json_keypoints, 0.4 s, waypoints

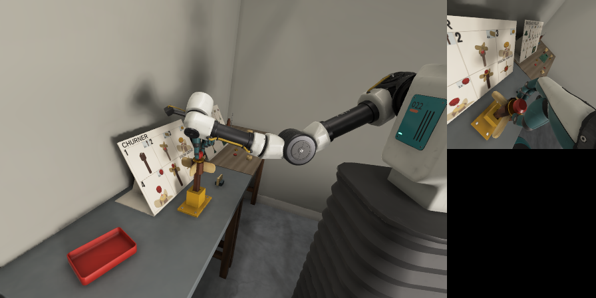R 593 -232 238, 0 1 -100, -4 -100 -1, 35, tips 15 22 124, 24 72 125, 6 72 125, -10 40 66, -21 39 59. Base. Camera 474 477 563, 3 -92 -38, -99 -8 11
{"arm": {"points": [592.3, -232.8, 357.9, 593.9, -204.1, 238.2, 591.9, -259.3, 237.7], "thumb": [15.3, 21.8, 124.5], "index": [24.3, 72.2, 125.2], "middle": [6.5, 72.0, 125.2], "ring": [-10.2, 40.3, 66.0], "little": [-21.4, 38.9, 59.2]}, "base": [0.0, 0.0, 0.000]}

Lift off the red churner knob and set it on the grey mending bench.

{"arm": {"points": [593.0, -233.2, 358.9, 601.6, -211.7, 239.1, 584.8, -252.7, 238.7], "thumb": [15.4, 27.9, 124.5], "index": [24.0, 67.2, 125.2], "middle": [6.5, 65.8, 125.2], "ring": [-10.3, 40.5, 65.6], "little": [-21.1, 39.0, 59.1]}, "base": [0.0, -0.1, 0.000]}
